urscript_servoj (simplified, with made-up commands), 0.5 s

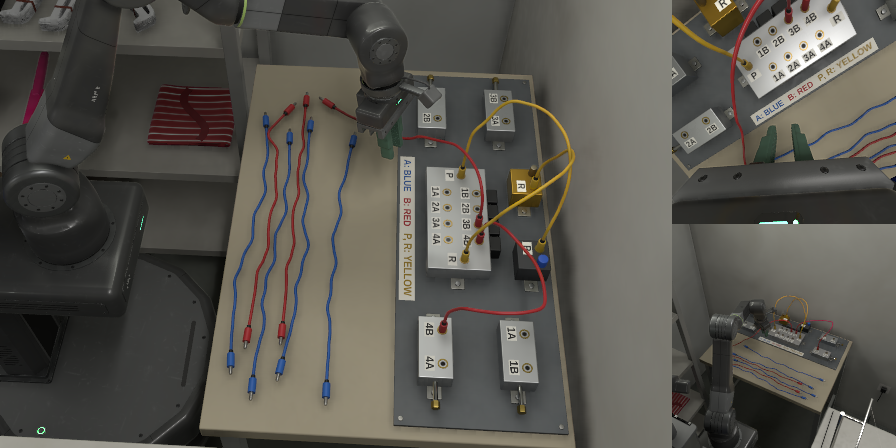R joints -17 37 72 -7 64 48, 635 81 909, 15 -8 -99, -47 -88 -1, 21. Torso joints 329. Base. Camera 584 -811 1948, -3 57 -82, 100 5 0
servoj([-0.2970, 0.6389, 1.2580, -0.1300, 1.1212, 0.8342])
rq_move(207)
set_torso([0.329])
set_base([0.000, 0.000, 0.0000])

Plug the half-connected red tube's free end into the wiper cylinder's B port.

servoj([-0.3103, 0.7401, 1.0713, 0.1507, 1.4591, 0.8333])
